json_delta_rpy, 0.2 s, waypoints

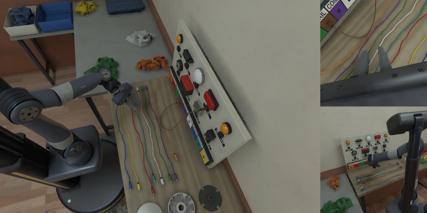R 431 92 136, 56 -43 -70, -62 -79 -1, 23. Base. Camera 394 -395 925, 17 49 -86, 96 -27 4

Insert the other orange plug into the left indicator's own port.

{"arm": {"position": {"x": 4.5, "y": -103.0, "z": -6.3}, "rotation": {"roll": -0.3, "pitch": 0.4, "yaw": -14.3}}, "base": {"forward": 0.4, "left": 0.3, "turn_left": 0.0}}
